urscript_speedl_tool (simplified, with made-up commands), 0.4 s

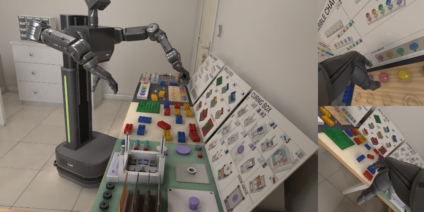R -219 348 1033, 0 100 0, 100 0 6, 81, tips 13 -10 103, 18 89 104, 3 90 105, -11 90 102, -24 88 86. L 197 435 1560, 0 100 0, -90 0 -43, 31, tips 12 -9 105, 12 -69 105, 5 -36 63, -8 -34 56, -18 -33 50. Base. Camera 515, 3 36 93, 100 -8 0

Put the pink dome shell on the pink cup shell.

right: speedl(in_tool([0.000, 0.000, 0.000, 0.00, 0.00, 0.00]), a=5)
right: rq_move(0)
right: set_thumb([0.000, 0.000, 0.000])
right: set_index([0.000, 0.000, 0.000])
right: set_middle([0.000, 0.000, 0.000])
right: set_ring([0.000, 0.000, 0.000])
right: set_little([0.000, 0.000, 0.000])
left: speedl(in_tool([0.003, -0.002, 0.069, 0.00, 0.00, -0.02]), a=5)
left: rq_move(156)
left: set_thumb([0.000, 0.000, 0.000])
left: set_index([0.000, 0.000, 0.000])
left: set_middle([0.000, 0.000, 0.000])
left: set_ring([0.000, 0.000, 0.000])
left: set_little([0.000, 0.000, 0.000])
set_base([0.000, 0.000, 0.000])
